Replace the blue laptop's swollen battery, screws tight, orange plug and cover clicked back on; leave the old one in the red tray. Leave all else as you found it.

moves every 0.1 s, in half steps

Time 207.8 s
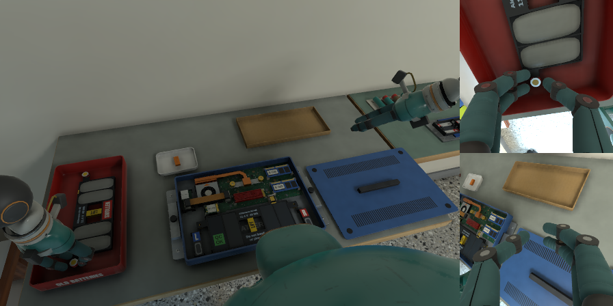C549 R585613377443577529571528564019t500482645i512517647m488517647e660541305 L422640303500600500600500499018t500518645i512483647m488483646e394555239

L500500502500468500500
L500500502500462500500
L500502500500462500500i500501500
L500502500500462500500
L500502500500466500500
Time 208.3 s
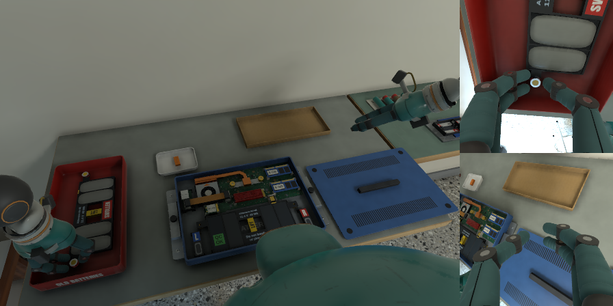C549 R585613377443577529571528564019t500482645i512517647m488517647e660541305 L422640303500600500595500532018t500518645i512484646m488483646e394555239

L500502500500480500500i500499500
hold
hold
Lt500495500i500505500m500505500
L501502502i500505500
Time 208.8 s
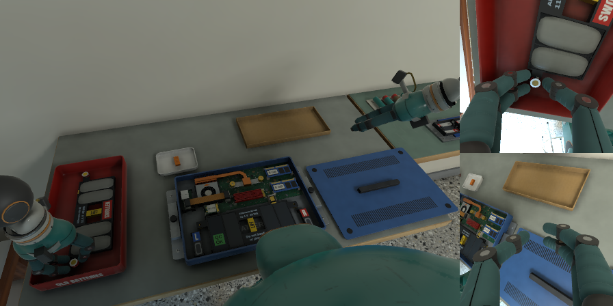C549 R585613377443577529571528564019t500482645i512517647m488517647e660541305 L422640303500600500592500540014t500516646i512485647m488485647e394555239

Lt500495500m500505500
Lt500495500i500505500m500505500
Lt500500499i500505500m500501500
Lt500501500i500505500
Li500506500
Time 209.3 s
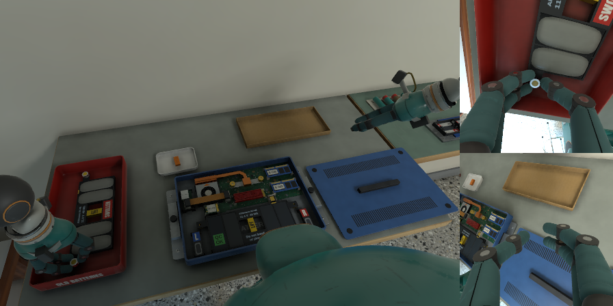C549 R585613377443577529571528564019t500482645i512517647m488517647e660541305 L422641303500600500592500540008t500514646i512490647m488487647e394556239

Li500506500
Lt500496499i500502499m500503499
L500500500t500492497i500504497m500506498
L500496500t500490495i500506496m500507497
L500490500t500494497i500504498m500504498
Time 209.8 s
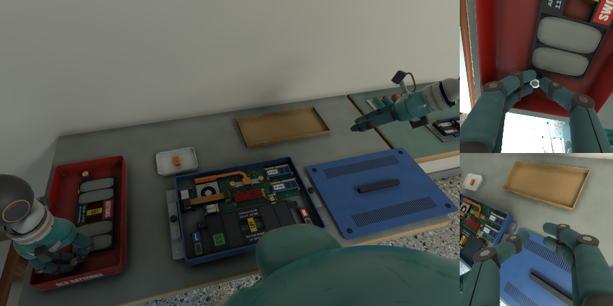C549 R585614377443577529571528564019t500482645i512517647m488517647e660541305 L422640303500600500592500540005t500512645i512492646m488488647e394555239

L500480500m500505498
L500474500
L500466500
L498460500
L500472500
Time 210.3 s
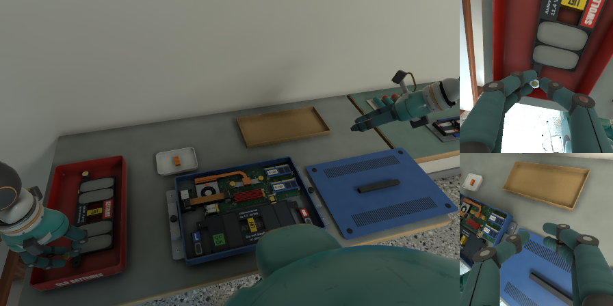C549 R585613377443577529571528564019t500482645i512517647m488517647e660541305 L422631303500600500592500540005t500512645i512493646m488488646e394551237

hold
hold
hold
hold
L527496509
L556492516
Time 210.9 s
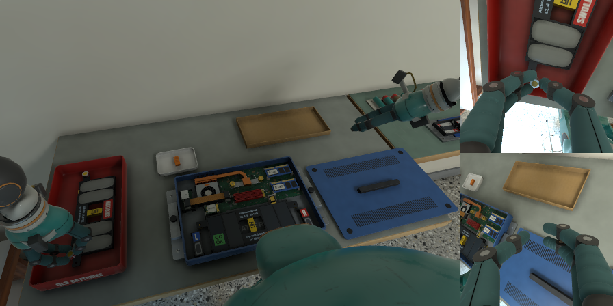C549 R585613377443577529571528564019t500482645i512517647m488517647e660541305 L426630304500600500592500540005t500512645i512493646m488488646e394552238

L581488524500506500500
L594488527500516500500
L598492528500530500500e507556588
L594496527500544500500
L588498526500552500500
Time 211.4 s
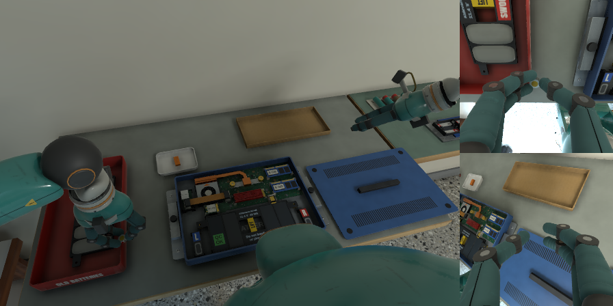C549 R585613377443577529571528564019t500482645i512517647m488517647e660540305 L451628312500600500599500514005t500512645i512493646m488488646e395566259

L583500525500554500500
L581500524500556500500
L579500524500556498500
L579500524499556498500
L579500522500556500500
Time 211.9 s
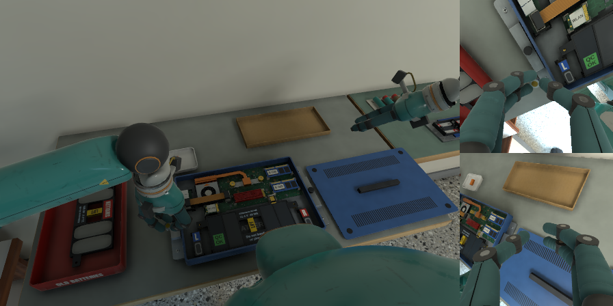C549 R585613377443577529571528564019t500482645i512517647m488517647e660540305 L473628318500600500592500462005t500512645i512493646m488488646e405576282

L581500522500556500500
L581500524500554500500
L579500524500554500500
L579500524500556498500
L579500524500556498500
